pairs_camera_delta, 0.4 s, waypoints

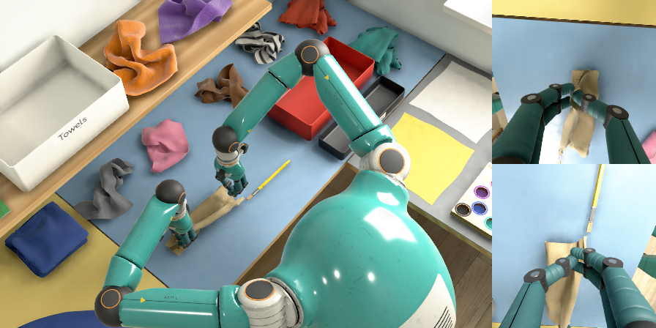R -41 71 1828, 5 57 82, 85 41 -33, 0, tips 0 -2 143, 12 3 145, -12 2 145. L -177 203 1748, 3 56 83, -76 -53 38, 0, tips 0 6 143, 12 -7 145, -12 -8 145. Base. Camera 1614, -4 -57 -82

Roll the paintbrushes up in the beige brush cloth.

R: position x=-15 y=-17 z=-3 rotation rx=+0.0 ry=+1.5 rz=+2.4 thumb thumb_x=+0 thumb_y=+7 thumb_z=-3 index index_x=+0 index_y=-6 index_z=-2 middle middle_x=+0 middle_y=-6 middle_z=-3 | L: position x=-17 y=-17 z=-2 grip=+1 thumb thumb_x=+0 thumb_y=-7 thumb_z=-3 index index_x=+0 index_y=+6 index_z=-2 middle middle_x=+0 middle_y=+7 middle_z=-3
